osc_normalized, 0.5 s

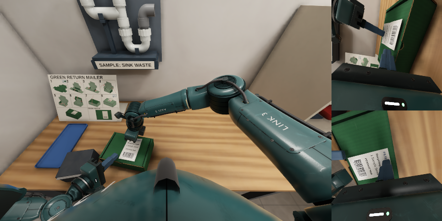R 405 159 87, 4 21 -98, 98 -18 0, 0. L 310 229 96, 86 -38 -34, -34 7 -94, 0. Base. Head 0 45. Camera 110 0 585, 71 0 -71, 1 -100 0

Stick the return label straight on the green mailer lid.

[0.000, 0.000, 0.000, 0.000, 0.000, 0.000, 1.00, 0.022, 0.032, -0.103, 0.015, -0.005, 0.054, 1.00, 0.000, 0.000, 0.000, 0.000, 0.000]
